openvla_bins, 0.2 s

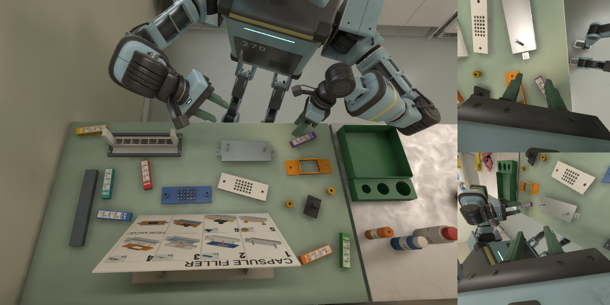R -28 -107 614, 65 21 73, -67 62 42, 40. L 231 -85 797, -32 52 79, 33 -72 60, 46. Base. Camera 799, 6 -41 -91

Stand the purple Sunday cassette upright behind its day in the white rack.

128 128 128 128 128 128 93 140 131 138 147 106 81 106 128 128 128
